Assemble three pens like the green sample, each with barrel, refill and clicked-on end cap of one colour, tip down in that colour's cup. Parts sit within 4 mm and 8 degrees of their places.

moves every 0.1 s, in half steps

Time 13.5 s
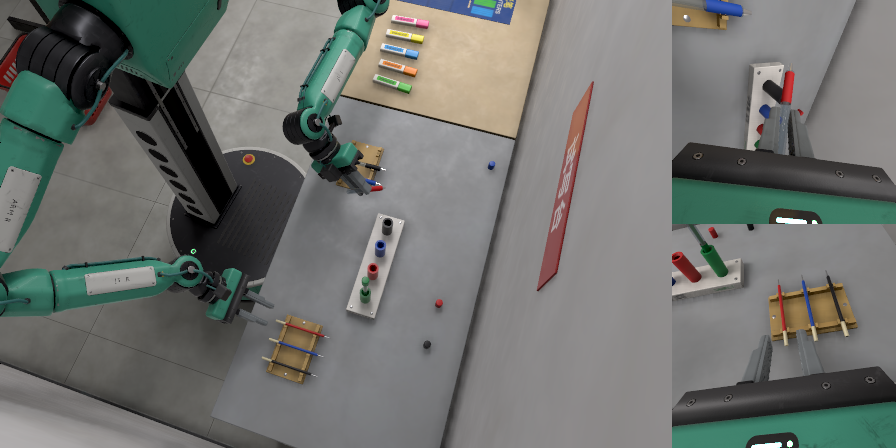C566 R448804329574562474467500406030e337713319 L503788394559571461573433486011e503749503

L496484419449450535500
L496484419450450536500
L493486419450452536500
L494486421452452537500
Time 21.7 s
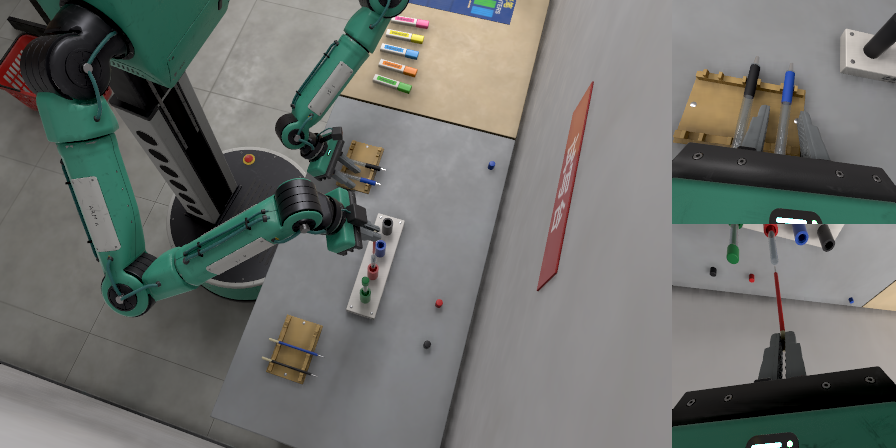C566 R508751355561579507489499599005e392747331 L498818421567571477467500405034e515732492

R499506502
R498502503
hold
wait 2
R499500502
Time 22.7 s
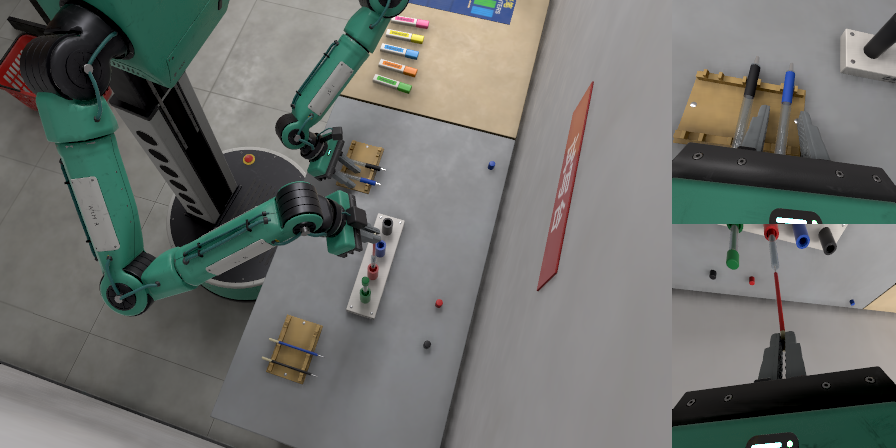C566 R508754355561579507489499599005e391748332 L498818421567571477467500405034e515732493

R499528504
R500542503
R499556502
R498568503
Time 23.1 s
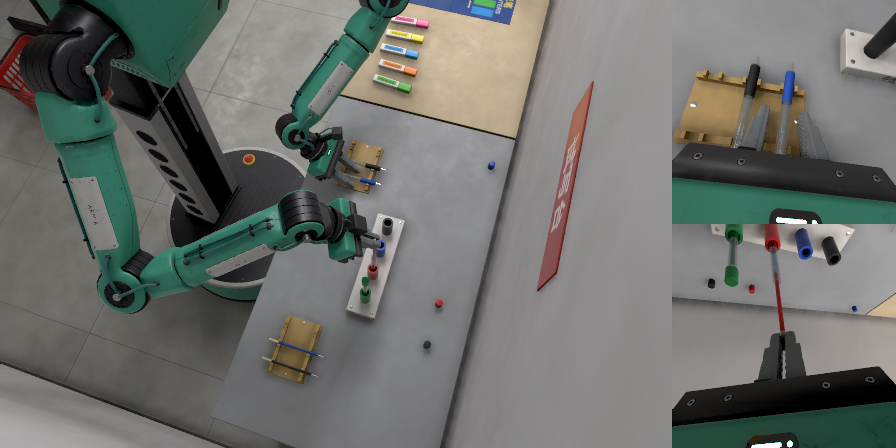C566 R508762355561579507489499599005e388750334 L498818421567571477467500405034e515732493

R498572503
R498570503
R499560504
R499538504
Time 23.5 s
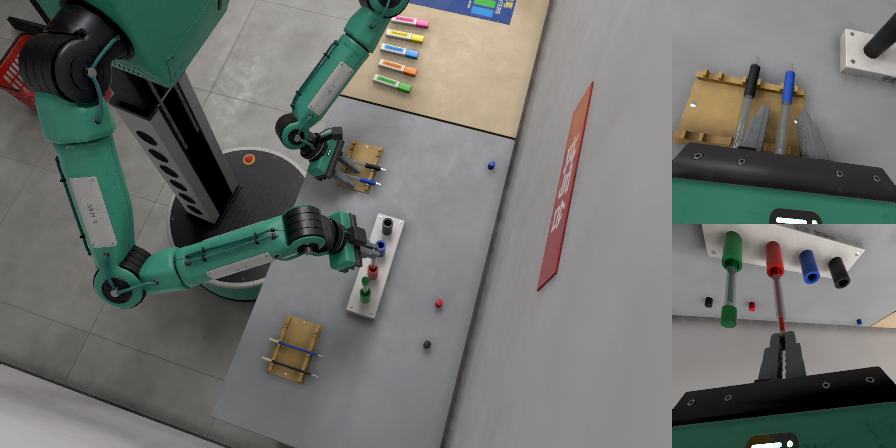C566 R508778355562579507490499599005e384754338 L498818421567571477467500405034e515732493

R498520503
R499506502
hold
hold
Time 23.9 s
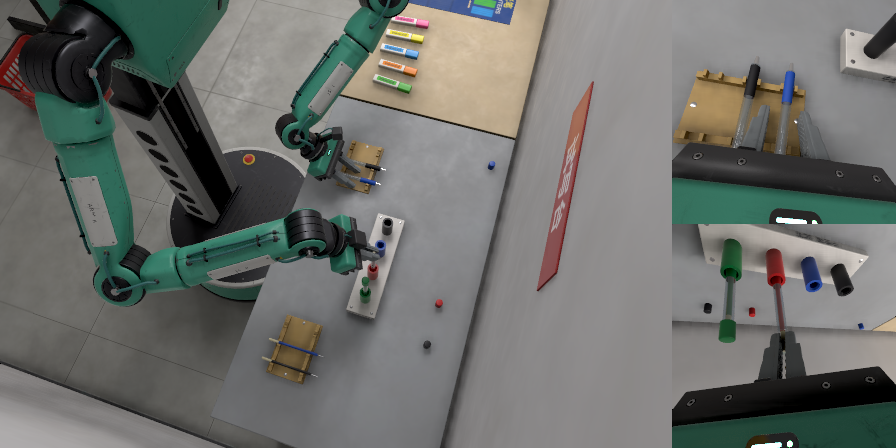C566 R508781355562579507490499599005e383754339 L498818421567571477467500405034e515732493

hold
R499498502500500500525 L499498502500500500466
hold
hold
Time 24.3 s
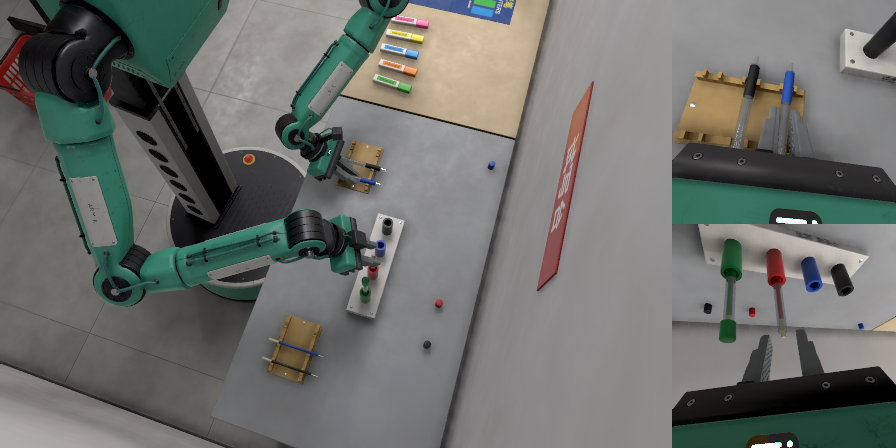C566 R508781355561579507490499599030e383754338 L498818421567571477467500405011e515732492

hold
R495496504 L499496504
R491492503498498499500 L499492504
R480488501494494498500 L500484503
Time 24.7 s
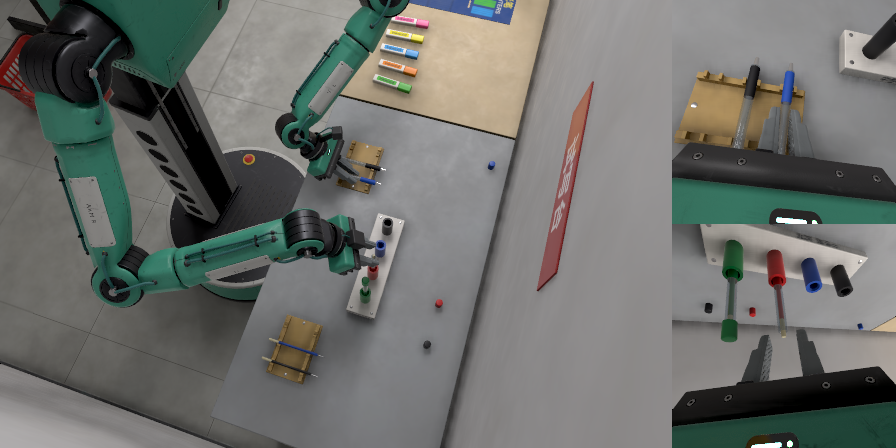C566 R507780355562578507489500599030e383754338 L498817421567571477467500406011e515732493

R470486498490490498500 L499476502498498499500
R457490492481482496500 L500468497494494501500
R450494485472472495500 L500460493487490505500
R444500478463462494500 L505456486477482508500e510490514
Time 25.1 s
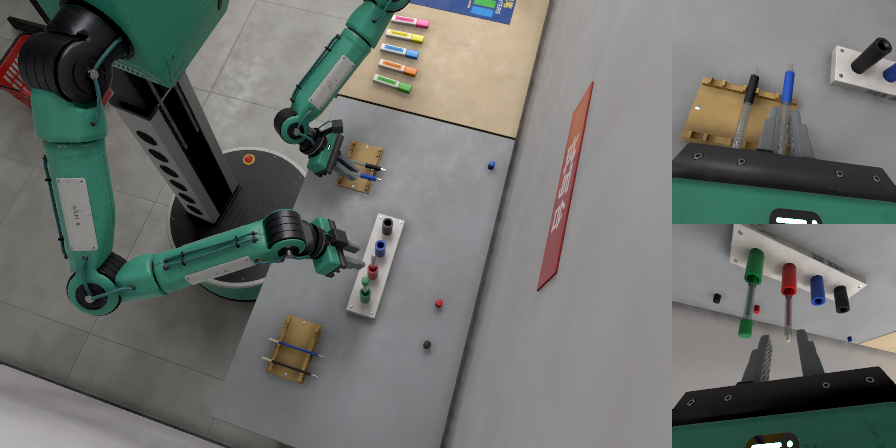C566 R498779352563577504473517595030e374749333 L498810420566571476473493404011e517730494

R443510473454454492500 L505458479468472512500e503500517
R441518469448448491500 L505460472457464516500e495514521
R442524467444446493500 L506460467449456521500e491524528
R444526466441446493500 L506460463445452523500e486530527
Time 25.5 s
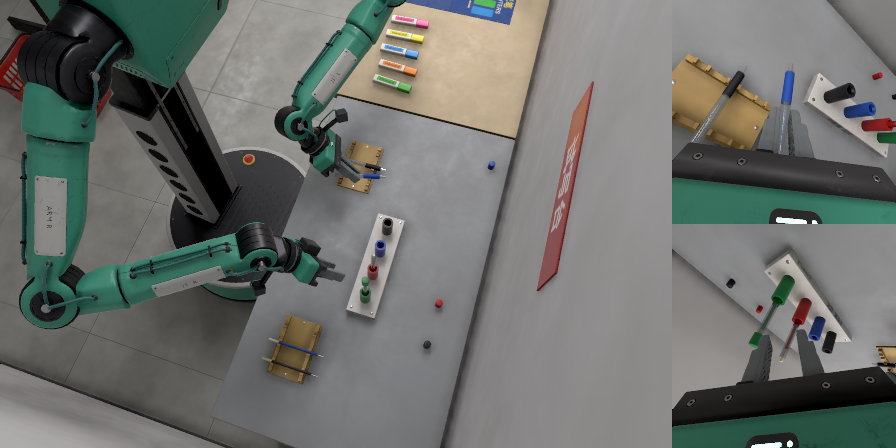C566 R486783345567574499444551566030e361736324 L499801413565571472503461408011e516732498

R444526466440446495500 L507462461444452524500e482532522
R444526466439448497500 L509462462443452526500e479532520
R444526466438450498500 L509462462445450527500
R444526466437450500500 L509464460445450530500
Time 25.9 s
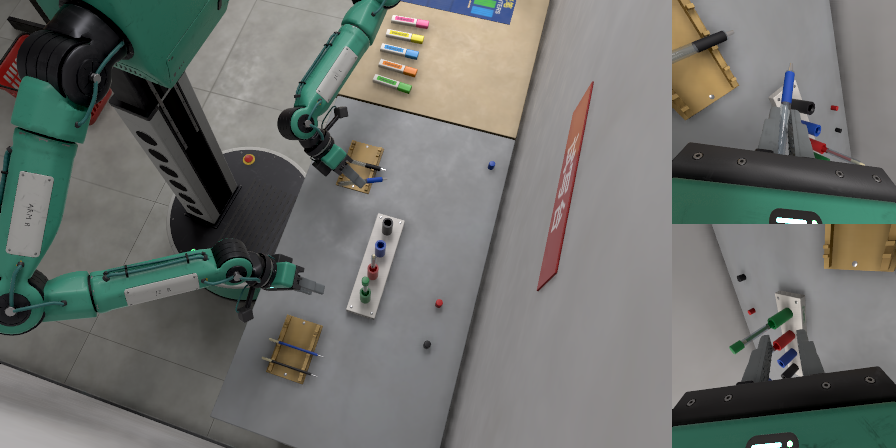C566 R476788338570571493431570520030e351724318 L501795405562571467538436433011e512739503

R444526466436450501500 L507466459445452530500
R445526464434450503500 L508468457447452531500
R444526466436452504500 L509472455448450532500e464536492
R444526466435452506500 L510478454448450532500e461536485
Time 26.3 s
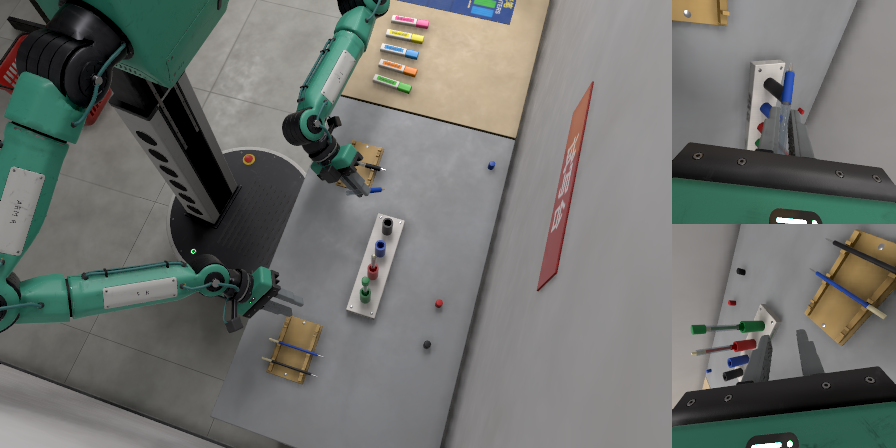C566 R463795329573567486434561456030e345714316 L503788394558572461573433486011e505748503

R444526466434454508500 L510482451448450532500e457538482
R444526466435454509500 L510484451450450536500e452538478
R445524467437456510500 L508482450450450536500e449536475
R451522468440462509500 L507482451452452537500
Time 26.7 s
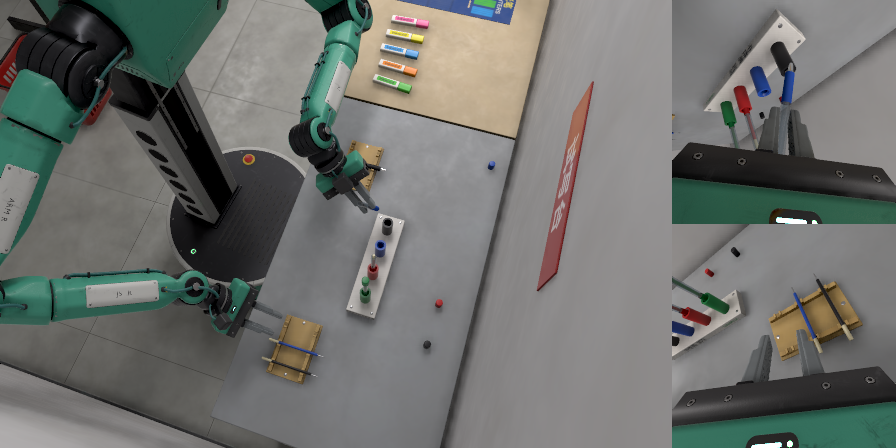C566 R451801322574564479454526415030e340708316 L505785383555571456583458536011e495755499

R459518474450468509500 L508484454455452537500
R470512484463476508500 L508486457459456535500
R480508491474486506500 L506488463466464528500
R488504496486492502500 L504490473474474521500
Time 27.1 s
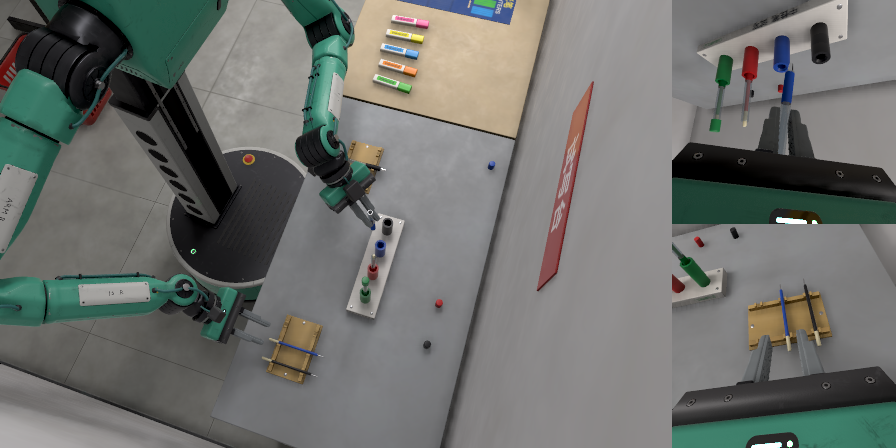C566 R446804318574562474467501406030e338707316 L507782374551572453574491567011e484761492

R496500499494496501500 L503492485483482515500
L502494494490490508500
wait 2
L498498503500500500500
hold
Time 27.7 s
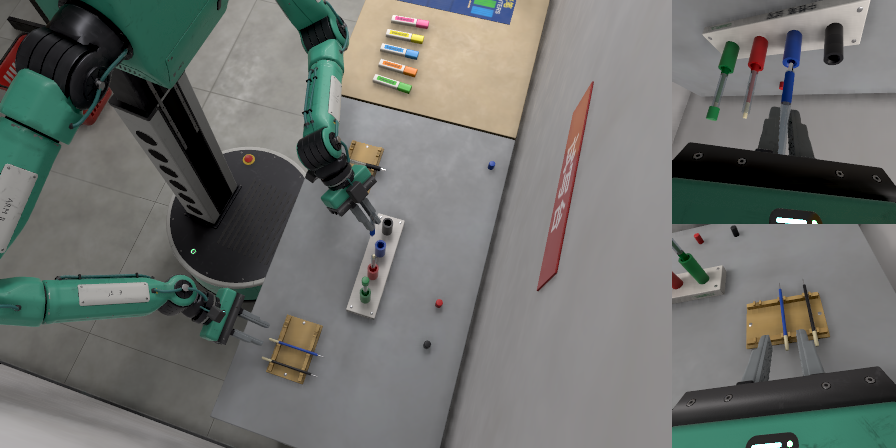C566 R446804318575562475468500405030e338707316 L508782372551571451570500572011e481762490

R500500503 L502498501
R502508501 L508498496
R506518502500502500500 L513502492
R510528502 L516508487
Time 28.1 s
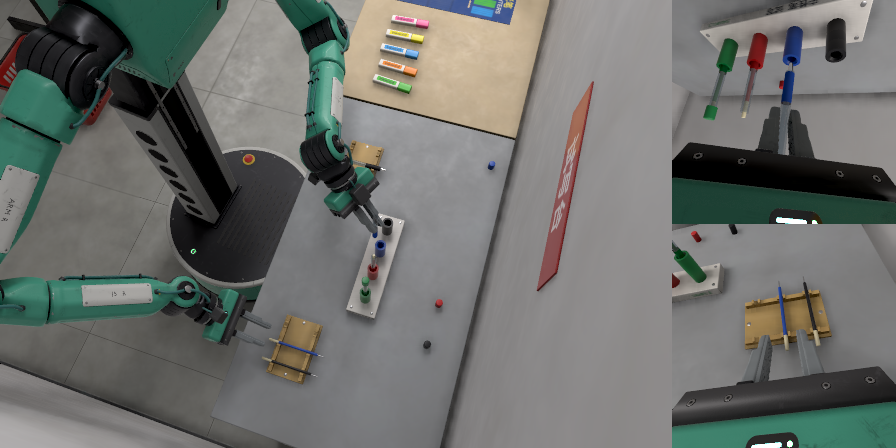C566 R447806317574562474467500406030e339709317 L509782371551571451570500572011e481762489

R513536502 L516514487e509490487
R513540499 L514518490
R510536500 L509522497
R507528500 L503524500
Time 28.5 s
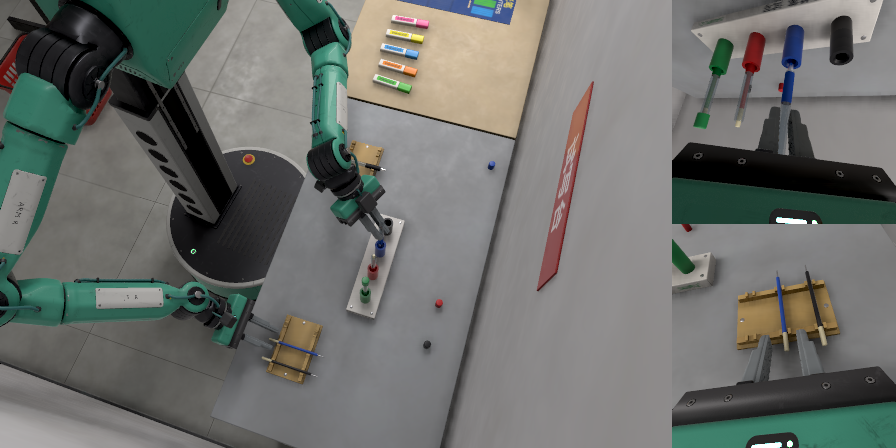C566 R450815317574562474467500406030e340718320 L512787368551571452569499572011e482761487

R504518501 L499528502
R503510502 L498532503
R502506501 L499534504
L498532503
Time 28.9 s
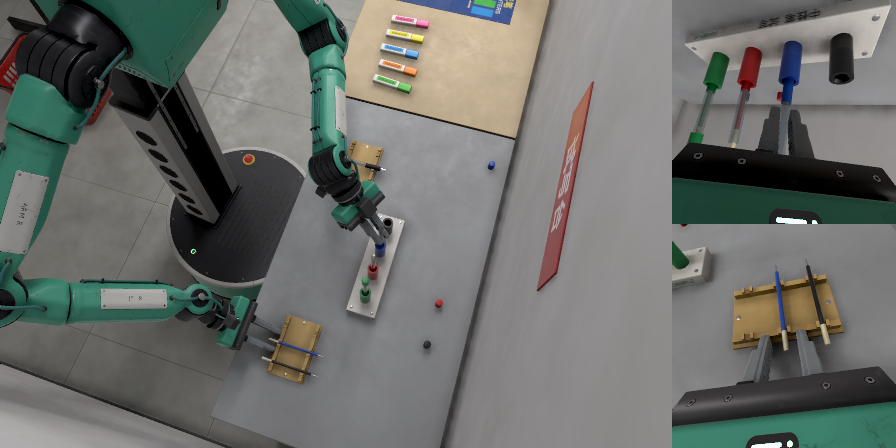C566 R450817317574562474467500406030e341721321 L512794368551571451570500572011e480762488

L498524503
L498516503
L499508502
hold
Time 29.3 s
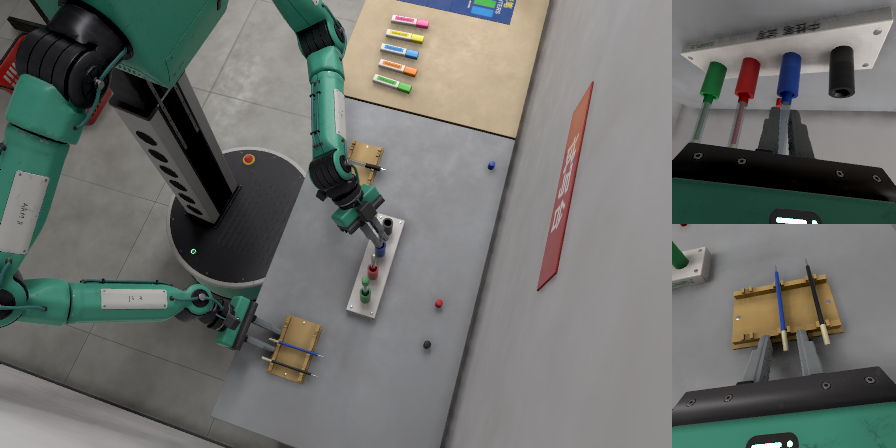C566 R450817317574562474467500406030e341721321 L512797368551571451569500572011e479763488

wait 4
L499496504
hold
hold
hold
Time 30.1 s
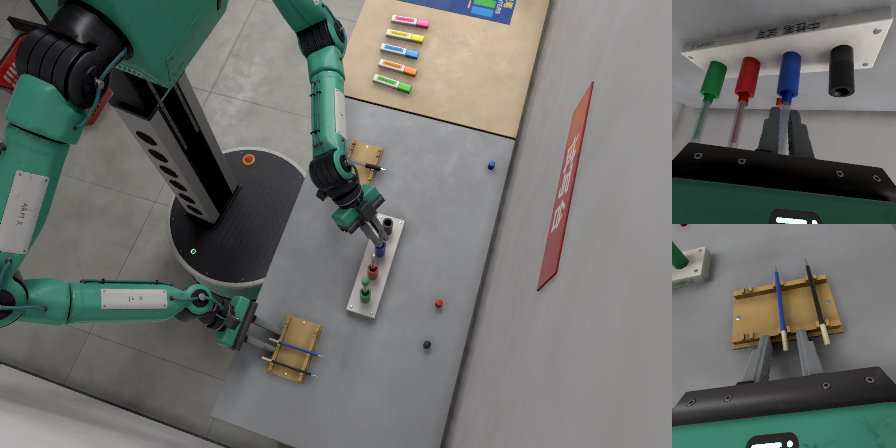C566 R450817317574562474467500406030e341721321 L512797368551571451570500572011e479763488

R498496503500502500470 L499498502500500500523
hold
hold
hold
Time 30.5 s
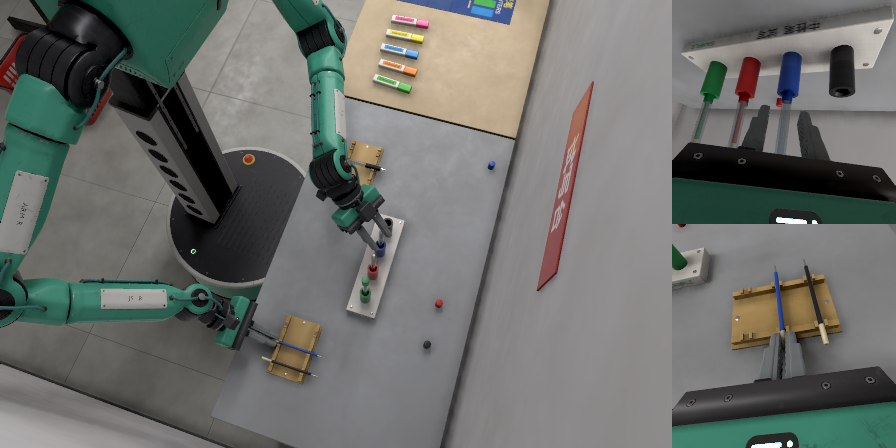C566 R450817316574562473466500406005e341721321 L512797368551571451570500572034e479763488

R499496504 L497496505
R499492504 L493494510501502498500
R501484506 L487490518506506495500
R501474506 L482486526510512490500
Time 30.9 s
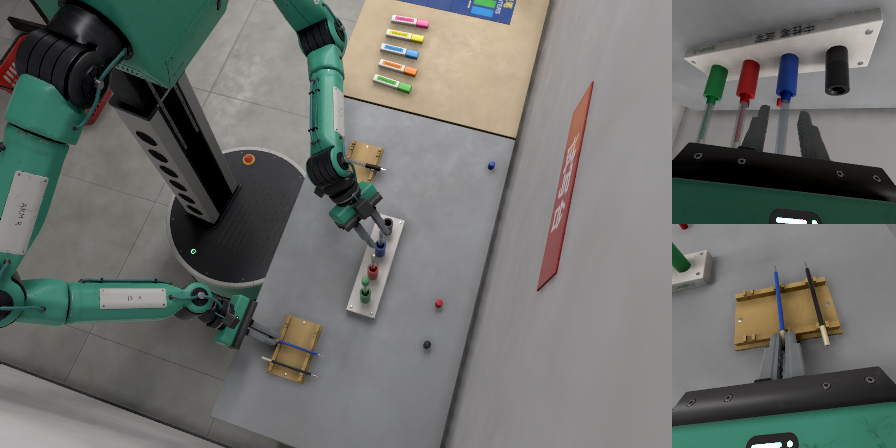C566 R450816317574562473466501406005e341720320 L511796370551571452571497570034e480763489

R504464505504504498500 L476484534516518484500e524496524
R508456510512508496500 L474486545524526480500e533490530
R516452519526516494500 L476490552531534473500e540484533
R523450526537524492500 L483498556537540467500
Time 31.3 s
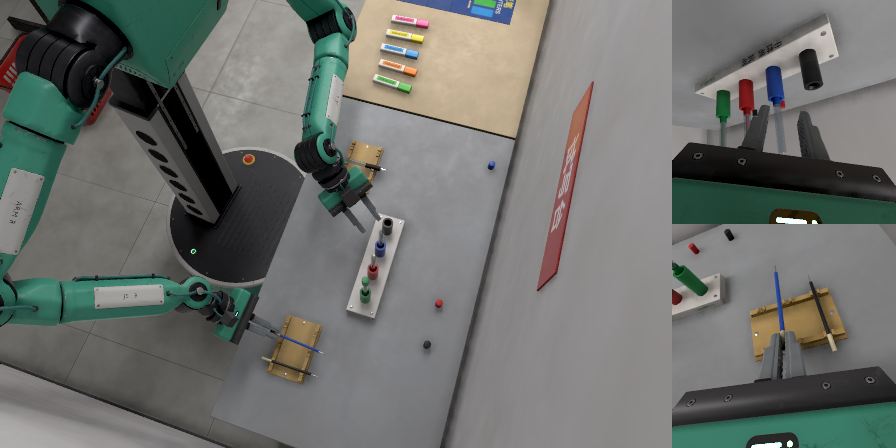C566 R453807319574563476458514410005e341714318 L505794380553571454582471550034e486761496

R532450534548532490500 L486504559542546464500
R537450541557538488500 L489508561548550463500
R540450545562542487500 L491510562551550462500
R540450547566544490500 L491510562551550462500e554460521
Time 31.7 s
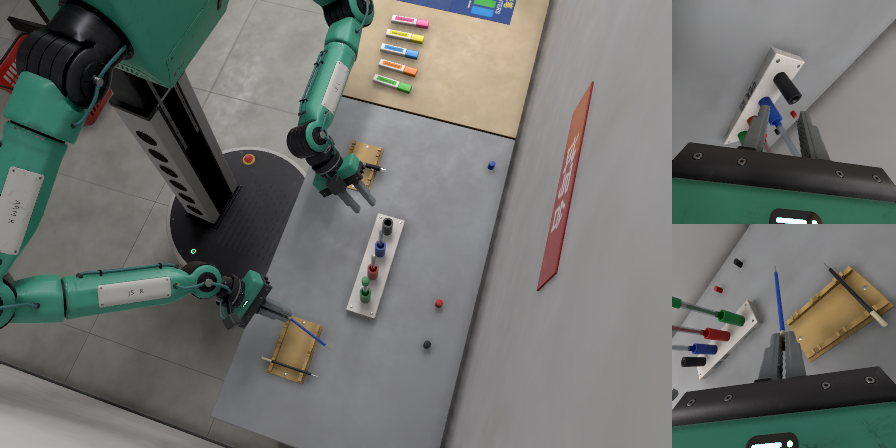C566 R460798327573565481441547434005e343713316 L503796390557571458581442511034e496756503

R541448546565544491500 L489510561551550465500e552458517
R540450547562546495500 L489510561553550466500e549458514
R540452547562546495500 L489510561554550467500e545458509
R542450549563548497500 L491510562554550467500e541456507
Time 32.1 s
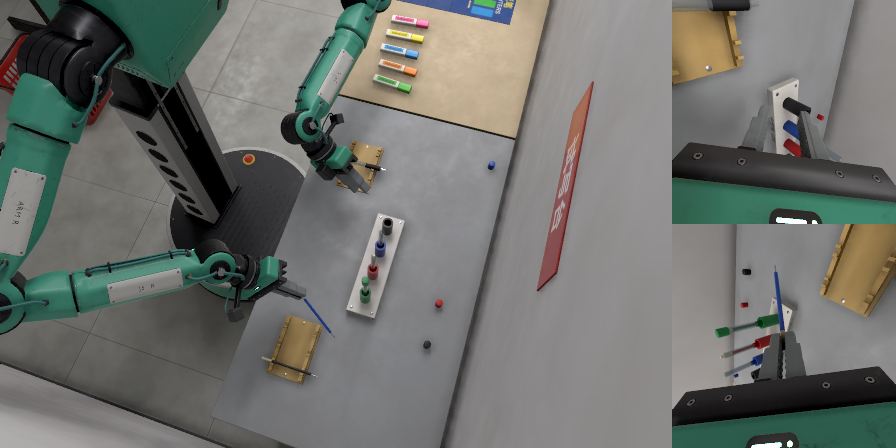C566 R468788336571569488430570484005e346716316 L501798403560571463558430460034e506747507

R541450546562548499500 L489508561553550469500e539456503
R542450549562550499500 L489510561555550470500e537456499
R542450549560550501500 L489510561557550471500
R542448549559550502500 L489510561557550474500
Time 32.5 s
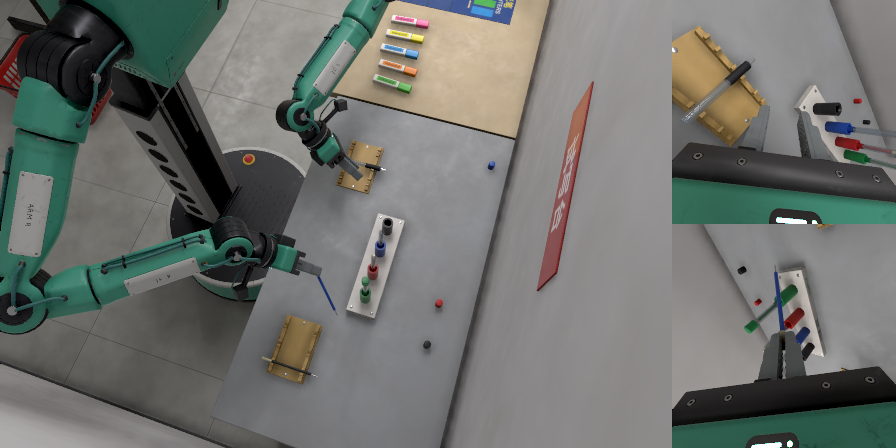C566 R478776347568573496437561547005e352725319 L499801417564571469515449415034e514738507

R541450546558552504500 L489510561556548476500
R540450547558554504500 L490510559556546476500
R540450547557554506500 L489508554551542479500e524460480
R538452546555552509500 L491506545543536484500
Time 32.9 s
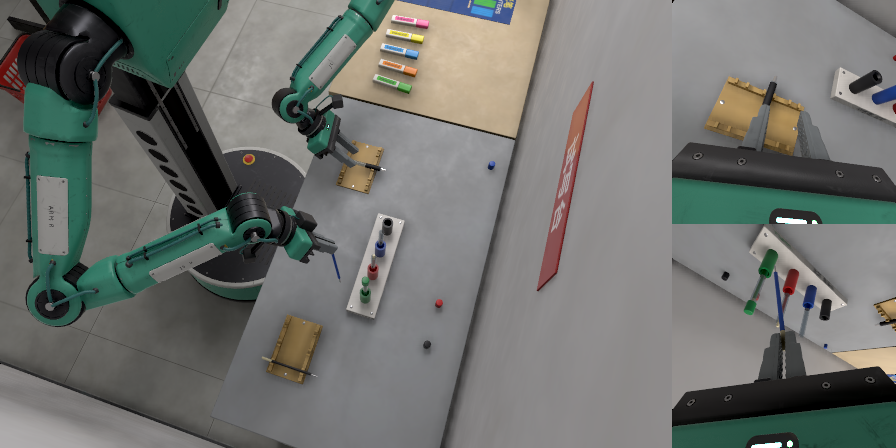C566 R487766356565576502462530587005e362739325 L497803429566570475479485403034e519730505

R537456541548548509500 L493504534532526488500
R531462536539540507500 L496504524522518493500
R522472528530530506500 L498502513512510496500
R513480519519520504500
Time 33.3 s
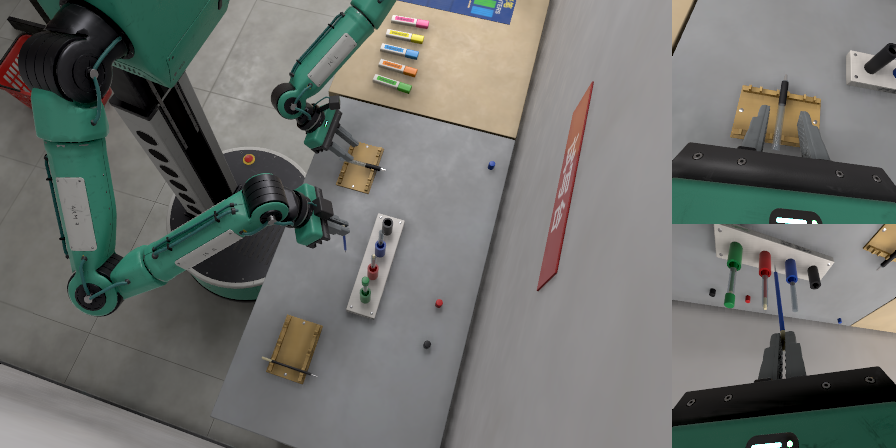C566 R493760362561579506486503599005e375749332 L497804433567571477467500406034e521726503

R505488511510512502500 L496498502
R501494506
hold
hold
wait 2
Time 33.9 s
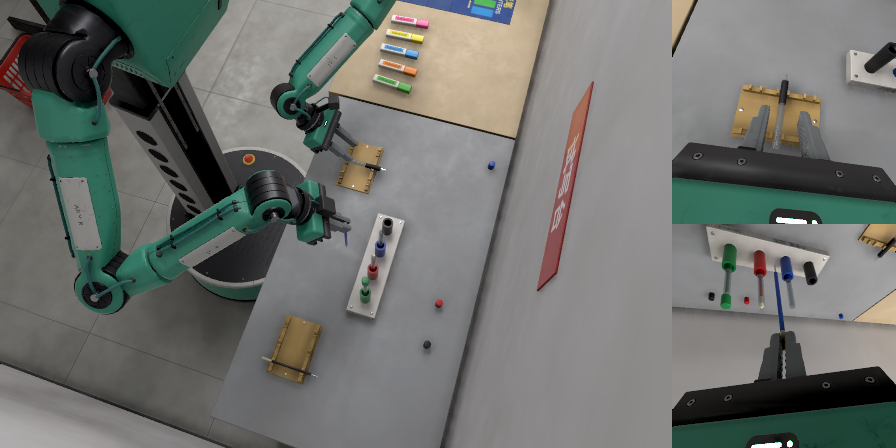C566 R493759363561579506489500599005e377750334 L496804433567571477467500405034e521726503

L499500502
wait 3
R505488506 L502506501
R515478510501500498500 L504514501
R529466518 L510524500
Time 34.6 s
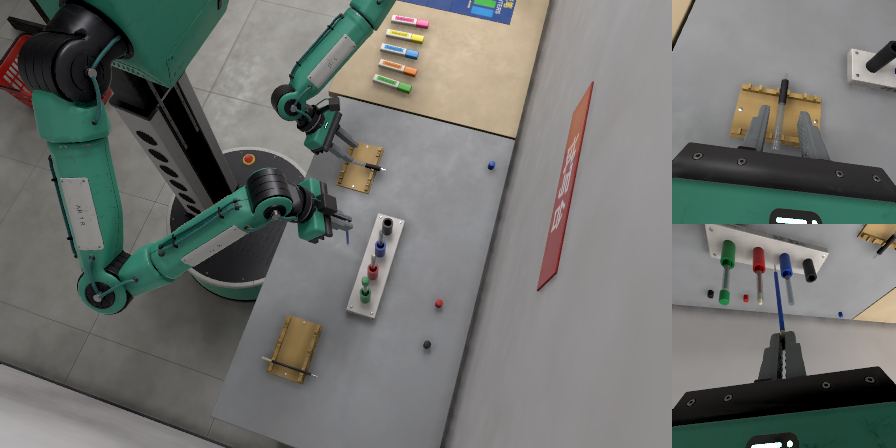C566 R494757363561579506489500599005e380750334 L497805432567571477467500405034e521727503

R541458521 L513532499500502500500
R554456523 L516538499
R559464524 L513540499
R553482518 L510534500
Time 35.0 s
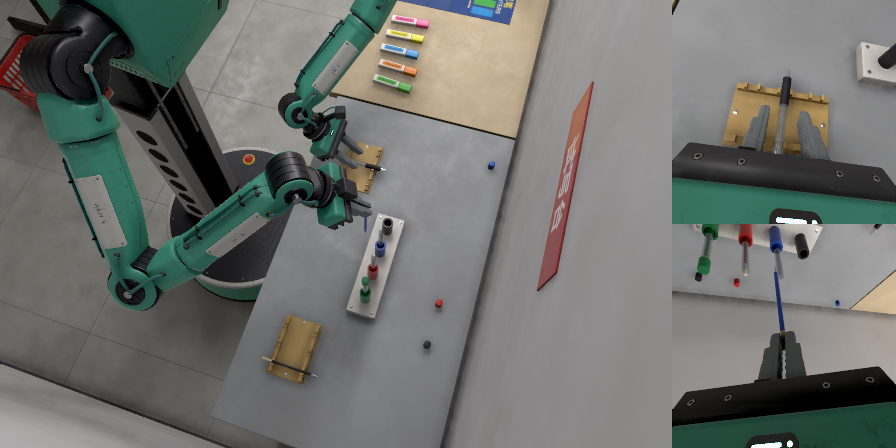C566 R504750367562579507489500599005e395750336 L500812432567571477467501406034e519729503

R544500511 L504524501
R530510506 L502514501
R517514504 L500508500
R505512503 L500504500
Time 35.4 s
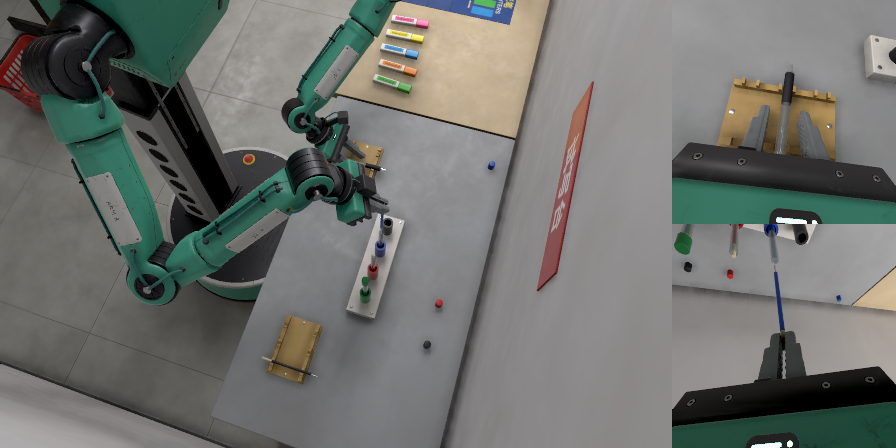C566 R512750369561579507489500599005e401751338 L501817431567571477467500406034e518731503

R500508503
R499504502
hold
hold
